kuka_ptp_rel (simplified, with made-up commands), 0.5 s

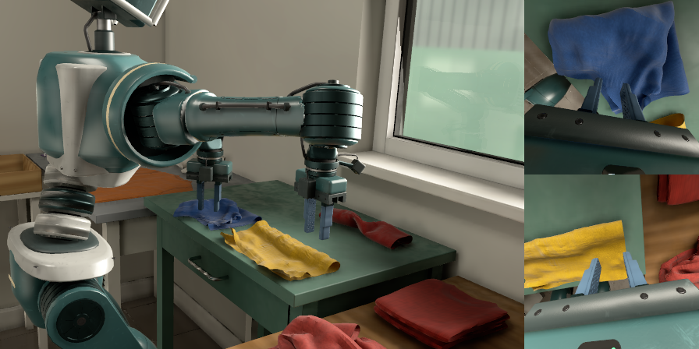R joints 107 65 -116 122 -90 77 55, 376 -275 910, 0 0 -100, 1 -100 0, 38. L joints 93 38 -112 124 81 -72 134, 338 121 858, 0 0 -100, 72 -70 0, 31. Torso joints 378. Base. Camera -340 -1106 1291, 55 80 -24, 83 -56 4

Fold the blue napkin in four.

L: PTP_REL {A1 -2.47, A2 -0.12, A3 -1.56, A4 -0.16, A5 -3.52, A6 1.34, A7 1.07}
